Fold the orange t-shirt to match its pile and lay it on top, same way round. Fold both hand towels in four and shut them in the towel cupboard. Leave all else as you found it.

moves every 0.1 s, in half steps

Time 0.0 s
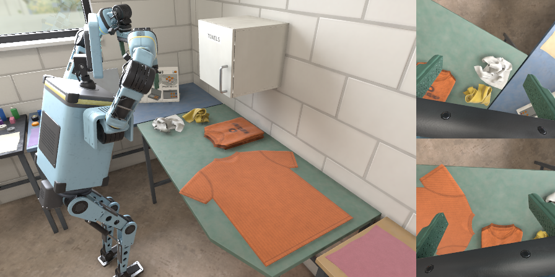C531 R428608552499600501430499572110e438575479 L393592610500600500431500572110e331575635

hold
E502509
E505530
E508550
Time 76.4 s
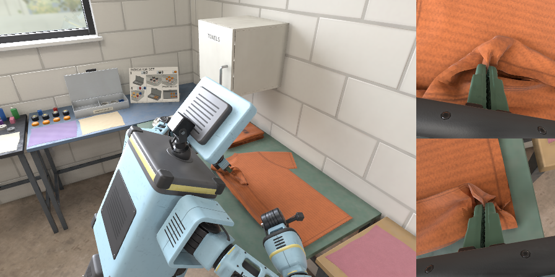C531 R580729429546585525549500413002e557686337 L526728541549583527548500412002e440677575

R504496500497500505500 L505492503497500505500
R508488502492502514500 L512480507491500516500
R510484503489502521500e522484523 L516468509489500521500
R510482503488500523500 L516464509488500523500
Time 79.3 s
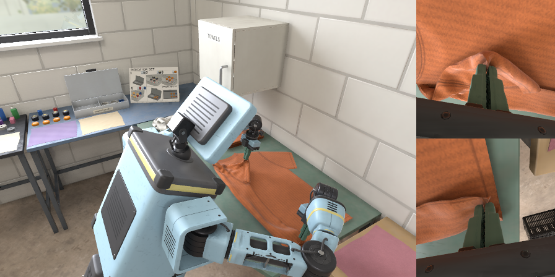C531 R591726430470594484548500413002e573674369 L549717553481598489549500413002e482668560

R511512501490500518500e507486538 L526530514
R512512502490500518500e507488545 L526532514504500497500
R511514501489500517500e505490546 L525534513506500494500
R510512503490500515500e503492545 L522532514504500493500
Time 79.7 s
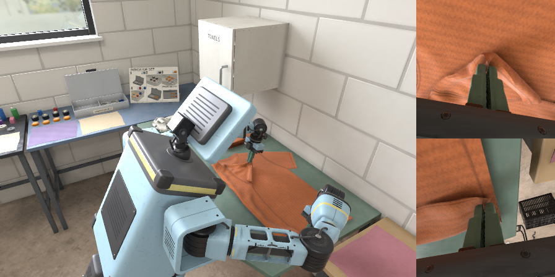C531 R593728430459588478548500412002e574672379 L554723555480597489548500413002e488670554

R505508503495500509500e503496529 L514518508
R502502501 L505506503
hold
hold
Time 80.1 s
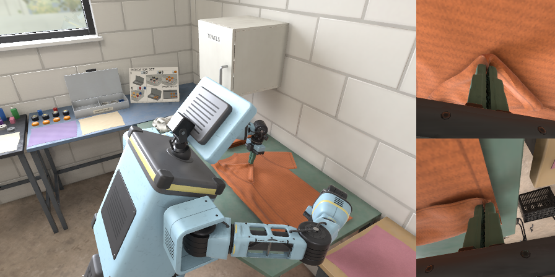C531 R594729430454585475548500412002e575671382 L556727557483598490549500413002e489671553

hold
hold
hold
hold
R502502501500500500506 L502502501500500500506
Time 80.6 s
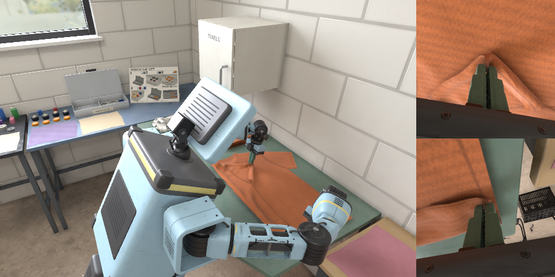C531 R594729430455585475548500412002e575671382 L556727557483598490549500413004e489671553

R502502501500500500511 L504504502500500500511
R504502502e500494504 L504504502
R504502502500500500507e501494507 L504502502500500500507
R504502502 L504504502
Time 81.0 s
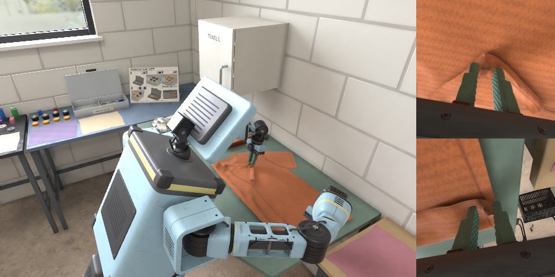C531 R595730431455585475548500412020e575670383 L557727557483598490548500413020e490671552

R504502502500500500505 L504504502501500498505
R505496503502500496500 L505498503503500495500
R509488505505500491505 L507490504505500491505
R511484506507500488500 L509486505507500488500
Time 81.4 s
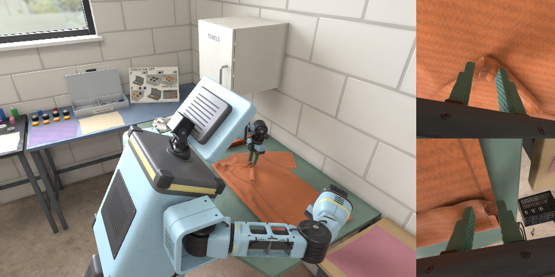C531 R597728432458588477548500412030e575670382 L558726558487599493548500413030e489671553

R512484507508500486500 L509486505507500488500
R520482513511500481500 L516484509510500482500
R527480522514500474500 L522478510513500475500
R530476523516500470500 L522474510515500472500
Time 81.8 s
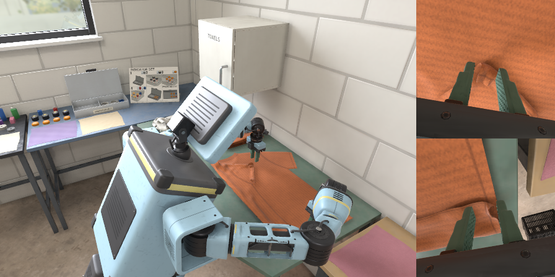C531 R601724435474595485548500412030e575666378 L562722560503600502549500413030e484669557

R530474523516500470500 L523474508515502472500
R530476523516500470500 L523474508514502474500
R533476523516500470500 L525474509514500474500
R532476524516498470500 L524472511515500472500
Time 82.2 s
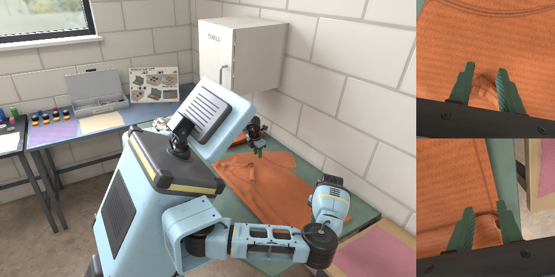C531 R608719440496600497548499412030e575663374 L567716562523596513548501412030e479668562

R532474524518498471500 L523472508515500472500
R530472523518500471500 L522472510515500472500
R529474523515500472500 L520474509513500475500
R517484514510500482500 L513484505507500483500
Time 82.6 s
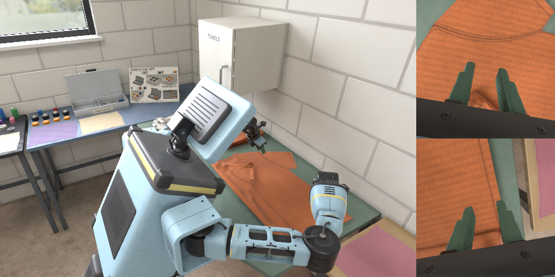C531 R614713445517598509549500413030e574661370 L572710563541588523548501412030e474667565

hold
hold
hold
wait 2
B504500500
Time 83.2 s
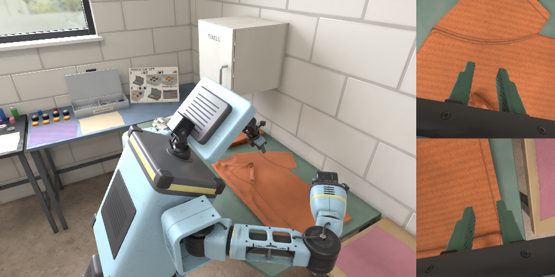C531 R615713445517598510549500413030e574661369 L572710564543587523548500412030e473667566

B516499500
B532498501
B545498501
B549498501
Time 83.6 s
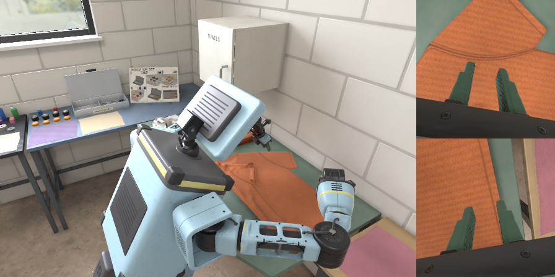C531 R625713451518598510549500413030e585661374 L583710569543587523548500412030e484667571

B544498500
L496496498 B531498500
B515499500
hold
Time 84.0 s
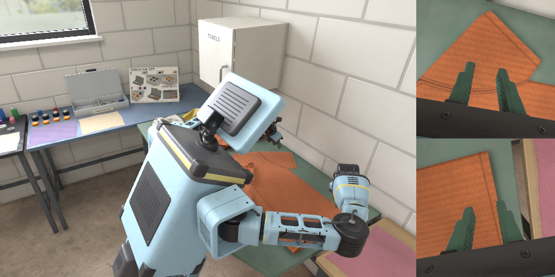C531 R640714458517598509549500413030e598661381 L597711576542588523548500413030e497667577

hold
hold
hold
hold
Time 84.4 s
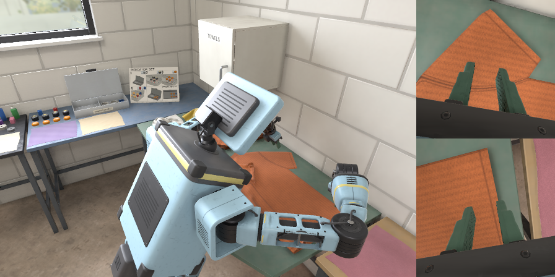C531 R638713457517598510549500413030e598661381 L595710575542587523548500413030e496667577

hold
hold
R511514508499500502500 L518516512501500498500
R525528516497500505500 L539532524503500495500
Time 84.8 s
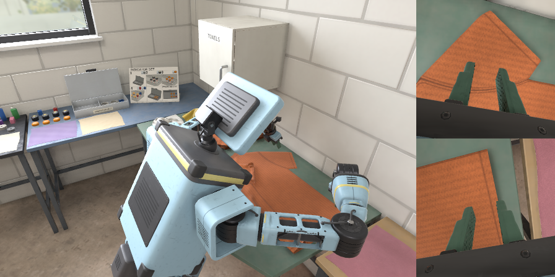C531 R639714458517598510549500413030e598661382 L597711576543587524548500412030e497668576

R531534522496500507500 L548540529503500495500
R530530521497500505500 L546538528503500495500
R528530520497500505500 L545536527504500493500
R529532518497502505500 L545536527504500493500
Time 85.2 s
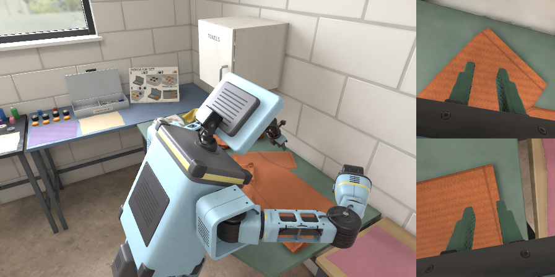C531 R646721462512599507549500413030e599664393 L607720582546585525548500412030e504672571

R531530519497502505500 L545536529504500493500
R529528518496500503500 L542534528504500493500
R517518511497500501500 L525522516
hold
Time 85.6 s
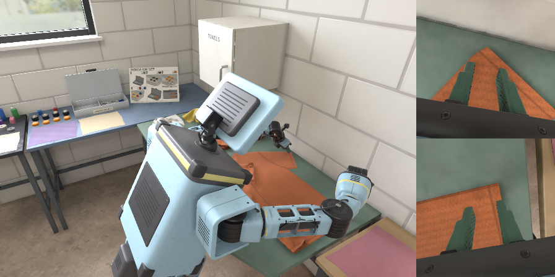C531 R651727466509600505548500412030e598667403 L615727588549583527548500412030e511676565

hold
hold
R504506502 L508506502
R507512504 L514510503
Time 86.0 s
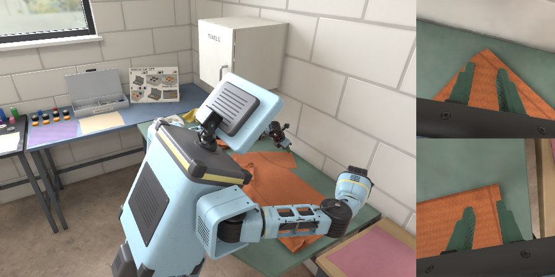C531 R651727466509599505548500412030e598667403 L616727588550582527548500412030e512676564

R509516505 L517512502
R509516505 L515512506502500501500
R508516507 L516514504
R509516505 L514514503
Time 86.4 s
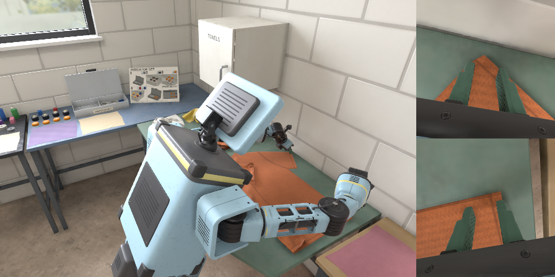C531 R653731467509599505548500412030e598669407 L620730589549582527548500412030e517677558

R506514501 L510514503
R502514501 L505514503
R499516502 L502514501
R499516502 L501514503
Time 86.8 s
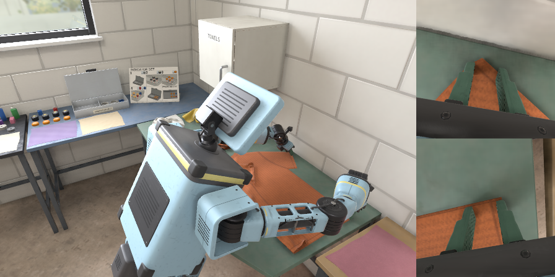C531 R654733468509599505548500412030e597671408 L621733589549582527548500412030e520678555

hold
hold
R500510500499498502495 L502506501500500500494
R500508500499500502490 L502506501499500502490
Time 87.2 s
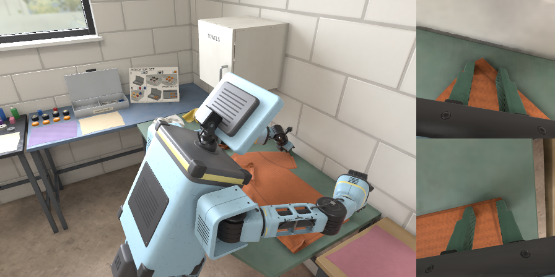C531 R654733468509599505549500413025e597671409 L621733589550582527548500412030e520678554

hold
R501506498500500500500
hold
hold
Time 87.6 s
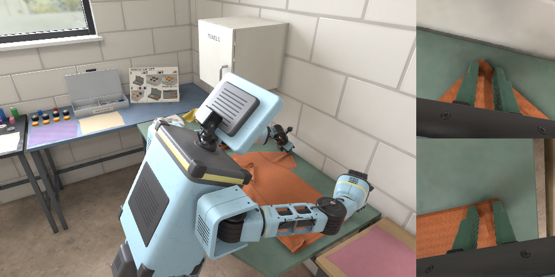C531 R654733468509599505549500413020e597671409 L621733589550583527548500412020e521678553

R500508500500500500496 L499506502500500500496
hold
hold
hold
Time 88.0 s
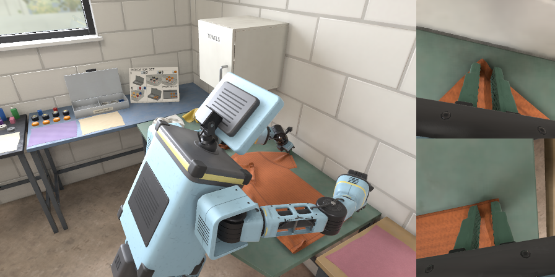C531 R654733468509599505549500413017e597671408 L621733589550582527548500412017e520678554

R501508498500500500496 L499506502502500501496
hold
L500506500499500502500
hold
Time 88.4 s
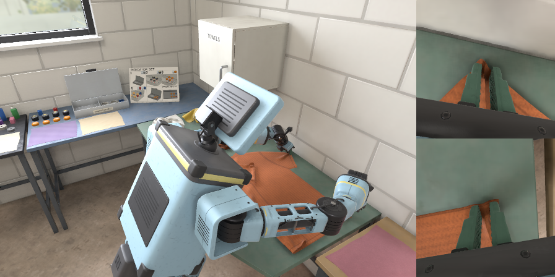C531 R654733468509599505549500413013e597671408 L621733589550582527548500412013e520678554

R500508500499500502496 L499506502499500502497
L499506502500500500505
hold
hold
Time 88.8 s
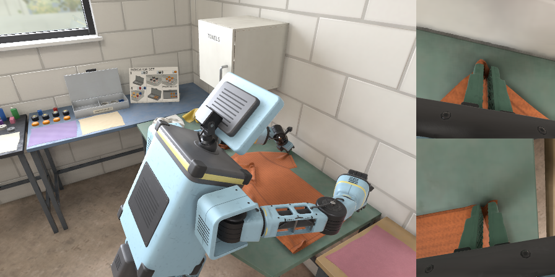C531 R654733468509599505549500413009e597671409 L621733589550582527548500412008e520678554

hold
R501508498500500500497 L500506500501500503506
hold
hold
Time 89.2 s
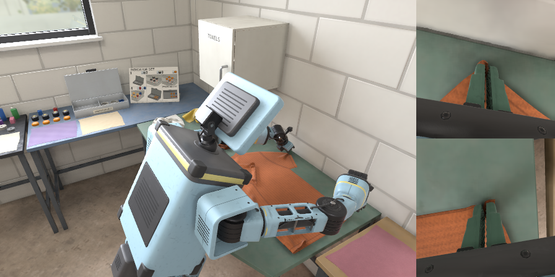C531 R654733468509599505549500413005e597671408 L621733589550582527548500412005e520678554

hold
L499506502500500500490
hold
hold
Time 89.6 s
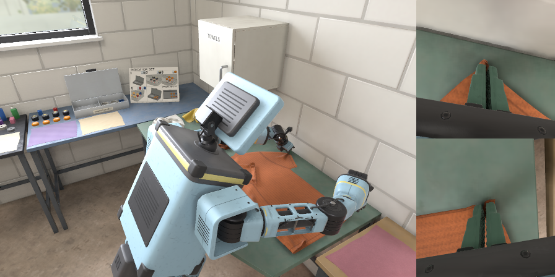C531 R654733468509599505549500413005e597671408 L621733589550582527548500412003e520678554

hold
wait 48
R494498494501500498500 L488488493
R490488492503500495500 L474470486
R489480492504500493500 L464454483
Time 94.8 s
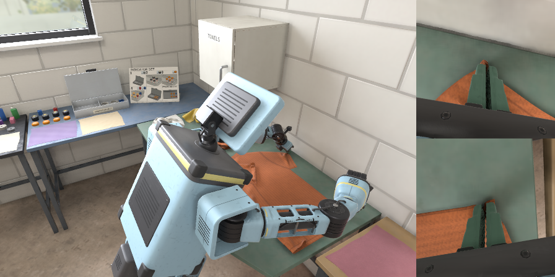C531 R653732467511599506549500413005e598670404 L619730588550582528548501412003e515677560

R487476491504500493500 L461450479
R487474491506500494500 L461450479
R487474491507500492500 L463450480
R487478491505500491500 L463454480
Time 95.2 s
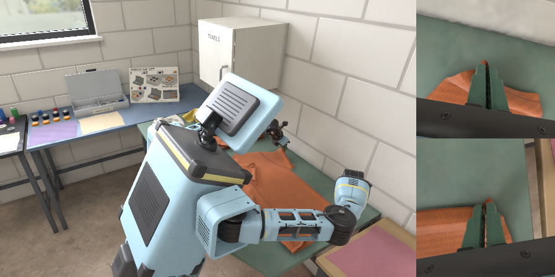C531 R650727465517598510549500413005e599668395 L610719583550582528548501412003e506673570

R487482491506500489500 L465456481
R487482491506500489500 L465458481501500498500
R485482490506500489500 L465460481
R487484491506500489500 L465460481501500498500
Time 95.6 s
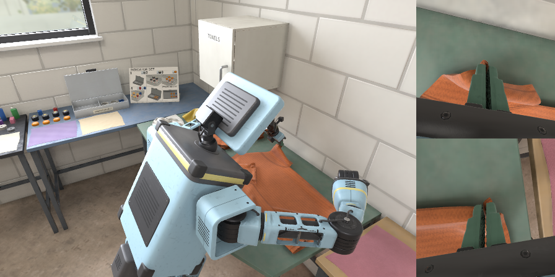C531 R647723463525596514549500413005e598666386 L602710579551581528548501412003e498669576

R487484491506500489500 L467460482499500497500e472480519
R485484490506500489500 L467462482502500496500e470480518
R484484491508500489500 L465462481e473482515
R484484491508500489500 L461462479501500498500e468482517
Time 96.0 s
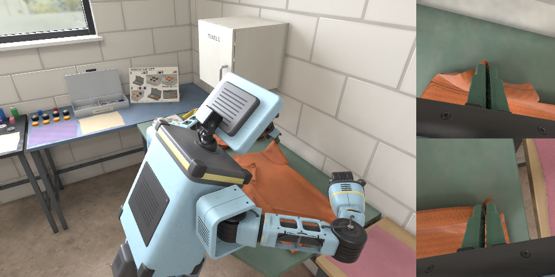C531 R644719461533593519549500413005e597665379 L595701575553580529548501412003e492665580

R483482489508500486500e492490464 L457460479501498498500
R482480488509500484500 L453460477502498496500
R480482487508500486500 L454460475502500496500
R479484488508500486500 L454462475502500496500
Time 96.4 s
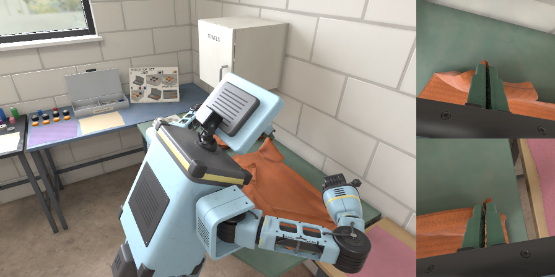C531 R640715458543587524548500412005e595663370 L585692570555577531548500412003e484662583

R481484489508500486500 L455462478
R487488491506500489500 L469474485501500498500
L488490493
hold
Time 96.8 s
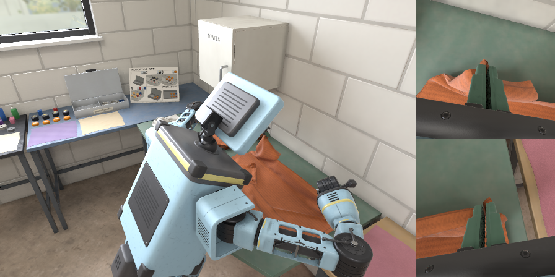C531 R637713456550582528548500412005e593664365 L578686566557576531548500412003e480660585

R502502501
L500500500
hold
hold
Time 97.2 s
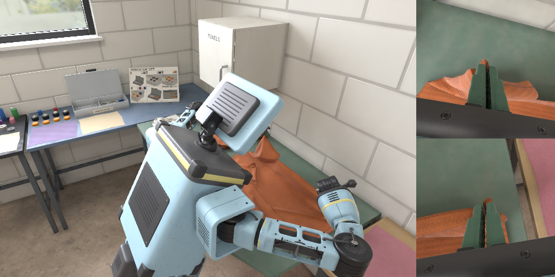C531 R637713456550582527548500412005e594664366 L578687566556576531548500412003e480660585

hold
L500500500
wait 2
R495506497502500496500 L486512492
R489510492504500493500 L473524487
R485512490505500491500 L467530484501500498500
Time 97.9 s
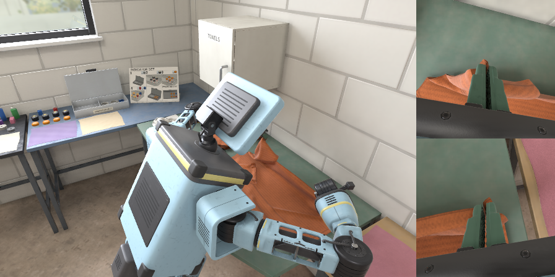C531 R636714455552580529548500412005e593665364 L574690564557576532548500412003e478661585

R484512491505500491500 L469530485
R486514492505500491500 L469532485
R487512491505500491500 L469530485
R485512490505500491500 L470530484500500500500
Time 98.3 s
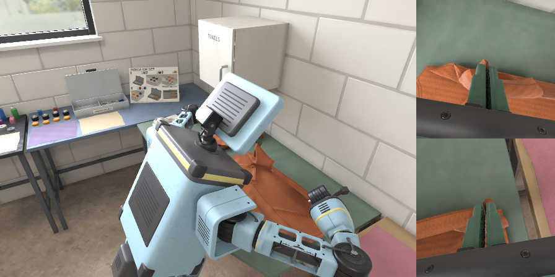C531 R632717453558575531548500412005e591667360 L567697561557576532548500412003e473664587

R484512491505500491500 L470530484e479506505
R486512492504498493500 L467534484
R485516490 L467540484
R485518490502500496500 L467542482499500502500
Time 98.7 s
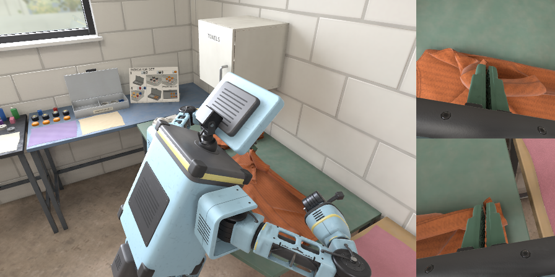C531 R629720451561572534549500413005e589669356 L560705557557576531548500412003e468667587

R486516492 L467542482
R487516491502500496500 L466542483499500502500
R487516491502500496500 L466542483
R485516490 L467540482498500504500
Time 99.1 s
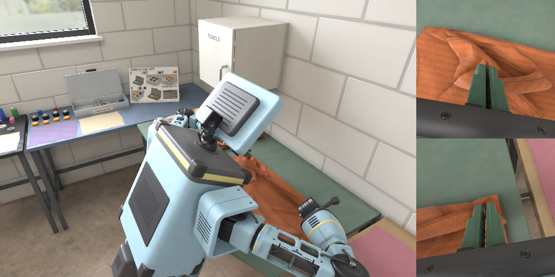C531 R626724449563570535549500413005e588671354 L553714553557577531548500412003e464671588

R485514490 L468540483497500505500
R486516488 L467540484496500507500e488508500
R487514491e495500493 L469536485496500507500e490506501
R492508493e498494495 L481520489
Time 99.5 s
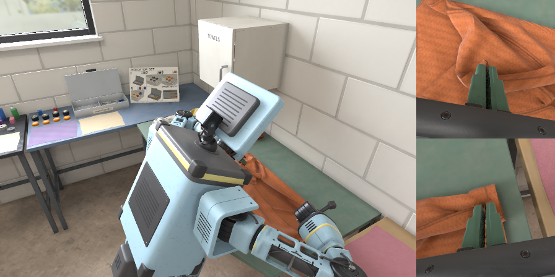C531 R623727447562570535549500413005e586672352 L546722550553580529548500412003e461674588

L493508496
hold
hold
hold
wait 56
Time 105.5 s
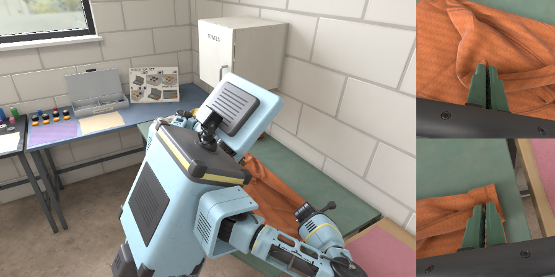C531 R623727447563570535549500413005e586672352 L546722550553580529548500412003e461674587

R495504497 L489502494499500502500
R489508496501500498500 L478506486500500504500
R487508495 L473506483499498506500
R489508494 L475506484496498507500
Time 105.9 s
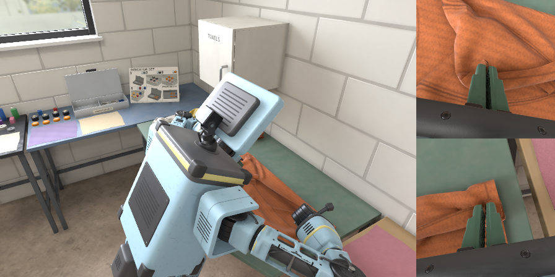C531 R621728446563569535549500413005e586673351 L541723547550582528549500413003e461674587

R491508495 L476510485495500509500
R491508495 L476512485495500509500
R491506495 L476514485495500509500
R493506496 L478512486495500509500
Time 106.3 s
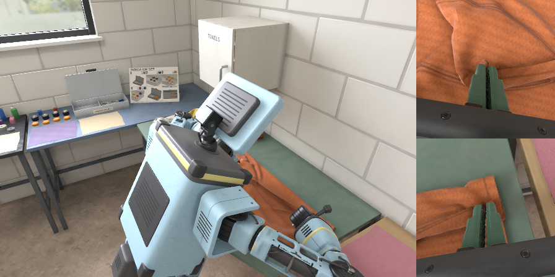C531 R619730445563569535549500413005e585673350 L536726544545586525548500413003e460675587

R496504498 L487508491
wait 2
L500500500
hold
R500498500 L502496501
